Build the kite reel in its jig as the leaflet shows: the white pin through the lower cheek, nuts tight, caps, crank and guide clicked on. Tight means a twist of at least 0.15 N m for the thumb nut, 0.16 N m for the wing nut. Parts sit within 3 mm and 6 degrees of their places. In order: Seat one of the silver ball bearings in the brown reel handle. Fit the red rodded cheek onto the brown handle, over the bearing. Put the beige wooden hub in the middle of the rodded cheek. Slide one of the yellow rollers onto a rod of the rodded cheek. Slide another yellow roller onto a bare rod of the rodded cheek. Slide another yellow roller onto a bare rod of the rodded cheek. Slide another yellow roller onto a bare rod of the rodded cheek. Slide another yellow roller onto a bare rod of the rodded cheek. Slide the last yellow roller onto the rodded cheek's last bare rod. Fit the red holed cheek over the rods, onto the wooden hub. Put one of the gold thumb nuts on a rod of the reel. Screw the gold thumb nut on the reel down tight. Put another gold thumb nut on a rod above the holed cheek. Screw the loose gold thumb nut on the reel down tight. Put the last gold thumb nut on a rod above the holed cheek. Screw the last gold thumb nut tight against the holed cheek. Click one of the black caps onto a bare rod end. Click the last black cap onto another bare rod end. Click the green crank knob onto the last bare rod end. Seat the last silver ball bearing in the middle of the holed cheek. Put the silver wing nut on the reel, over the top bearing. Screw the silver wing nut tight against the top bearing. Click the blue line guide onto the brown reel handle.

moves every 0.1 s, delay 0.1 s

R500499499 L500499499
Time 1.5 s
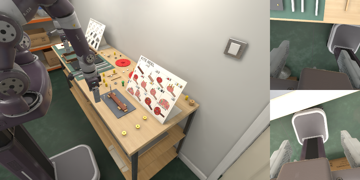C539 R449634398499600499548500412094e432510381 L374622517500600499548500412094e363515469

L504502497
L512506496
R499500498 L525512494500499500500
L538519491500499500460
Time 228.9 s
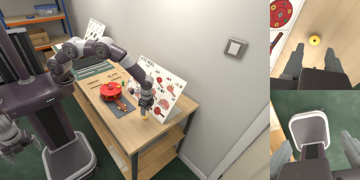C539 R379668335499600501419500441094e359544349 L520675405500600500444500417041e467574417

L499524501
L500527501
L499522501
L499513500
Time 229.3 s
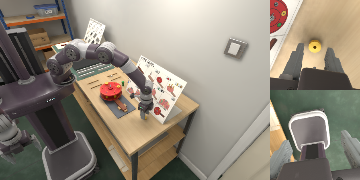C539 R379668335499600501419500441094e359544349 L519686406499600500444500417041e469582417

L498505500
hold
hold
L499499500500500500460
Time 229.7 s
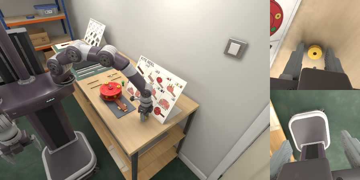C539 R379668335499600501419500441094e359544349 L519688406500600500444500417041e470583416

hold
hold
hold
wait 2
L499490500
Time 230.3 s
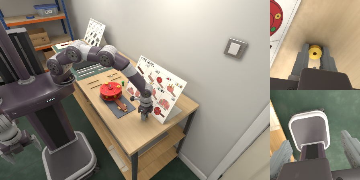C539 R379668335499600501419499441094e359544349 L519688406500600500444500417024e470583416

L498479501500498499500
L491466505500492500500
L483460510500483500500
L473468517500474501500
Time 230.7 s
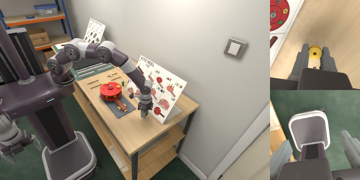C539 R379668334499600501419499441094e359544349 L517678407501600500452500412024e465571418

L465481522500467501500
L463489523500464501500
L464491522500464501500
L466491521500464501500
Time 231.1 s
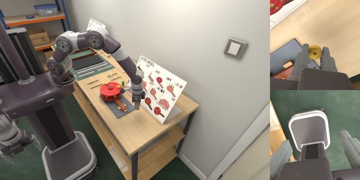C539 R379668335499600501419499441094e359544349 L503670416501600500499500400024e457559423

L467491520500463501500
L468491519500463501500
L469492519500464501500
L469492519500464501500
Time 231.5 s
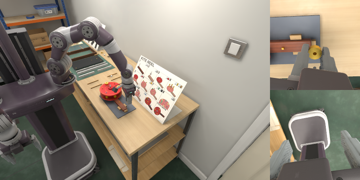C539 R379668335499600501419499441094e359544349 L490667424500600500551500414024e449551428

L470492519500464501500
L470492519500463501500
L468492519500463501500
L467491520500464500500
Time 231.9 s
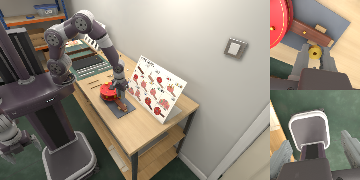C539 R379668335499600501419499441094e360544349 L479664431500600500585500448024e443547432

L467491521500464500500
L465491522500464501500
L464491522500465501500
L466493521500470501500
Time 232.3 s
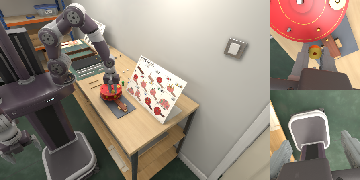C539 R379668335499600501419499441094e360544349 L465660440500600499600500499024e433541437

L470496518501476501500
L479502512501483501500
L489506506501490501500e506501505
Re499501501 L496505503e509500503
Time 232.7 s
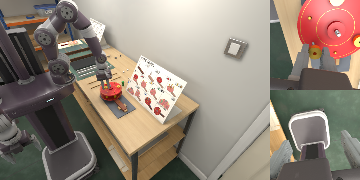C539 R378668335499600501419500441094e360544348 L452660448500600499593500537024e427538441

hold
hold
hold
L501503495
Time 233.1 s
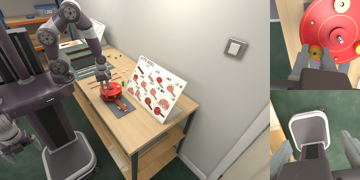C539 R379668335499600501419499441094e359545349 L452661448500600500592500539024e428538441

L503508491499500499500
L502508493
L500506498
L499506500
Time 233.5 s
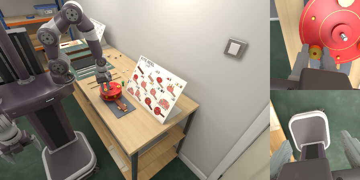C539 R379668335499600501419499441094e359545349 L453664446500600499592500539024e431540441

L499508500
L499505500
L499501500
hold
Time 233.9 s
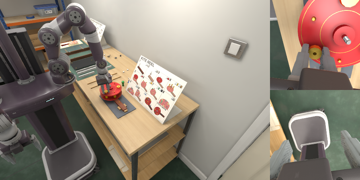C539 R379668335499600501419500441094e359545349 L453666446500600499592500539024e433542441

hold
L500500500500523500500
L500500500501546500500
L499500500501554500500
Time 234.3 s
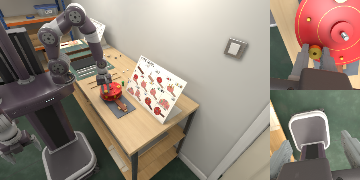C539 R379668335499600501419500441094e359545349 L453666446500600499599500516024e433542441

L500500501500555500500
L500500501500555500500
L500500500500554499500
L500500500500555499500
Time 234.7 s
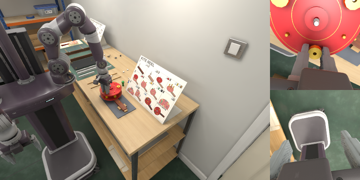C539 R379668335499600501419500441094e359545349 L453666446500600499578500438024e433542441

L499500500500555499500
L500500500500555499500
L500500500501554500500
L500500500501555500500
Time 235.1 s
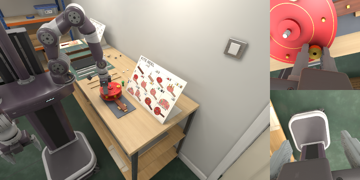C539 R379668335499600501419500441094e359545349 L453666446500600500507500400024e432542441

L499500500500555499500
L499500500500554499500
Re501500500 L499500500500555500500e497502499
L500500500500555500500
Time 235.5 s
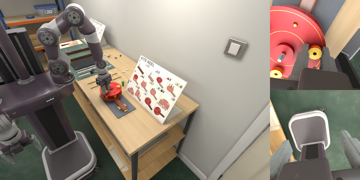C539 R379668335499600500419500441094e359545349 L453666446500600500431500428024e432542441

L499500500500554500500
L499500500500555500500
L499500499501555500500
L499500499501555499500
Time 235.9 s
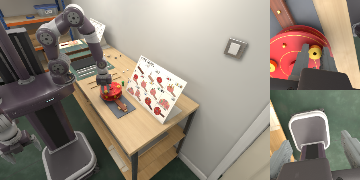C539 R379668335499600501419500441094e359545349 L453667446500600500400500503024e431543441

L499500500500555499500
L500499500500555500500
L500499500500551500500
L499500500500532500500
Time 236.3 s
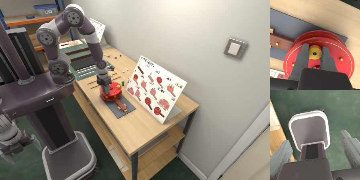C539 R379668335499600501419500441094e359545349 L453667446500600500442500581024e431543440

L499500500500511499500
hold
hold
L500500500500500500514
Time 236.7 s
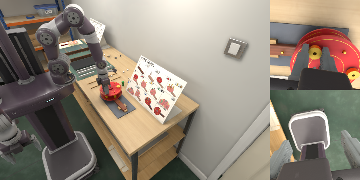C539 R379668335499600501419500441094e359545349 L453667446500600500450500586024e431543440

L500500500500500500511
hold
L499499500
L499499500500496500500
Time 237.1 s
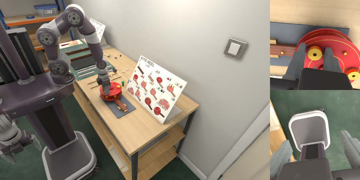C539 R379668335499600501419499441094e359545349 L453667446500600500450500587035e431543440

L499499500499476500500
L499499500499456500500
L499499500500446500500
L499499500500444500500
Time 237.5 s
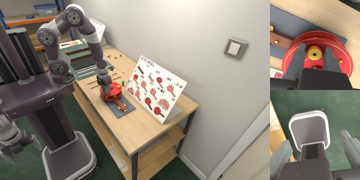C539 R379668335499600501419500441094e359545349 L453667446500600500411500546035e432543441

L498499500500445500500
L498499500500445500500
L499500499500444500500
L500500500499444500500
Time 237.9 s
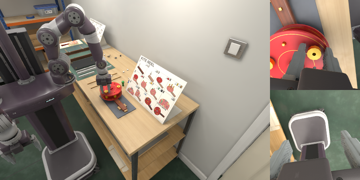C539 R379668335499600501419500441094e359545349 L453667446500600500406500465035e432543441

L500499500499444500500
L499499500499445500500
L499499500500445500500
L499499500500444500500
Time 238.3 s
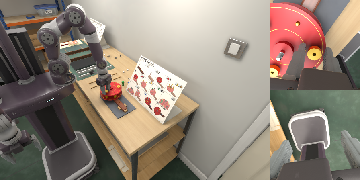C539 R379668335499600501419500441094e359545349 L453667446500600500464500407035e433543441

L499499500499444500500
L499499500499444500500
L499499500499445500500
L499499500499445500500
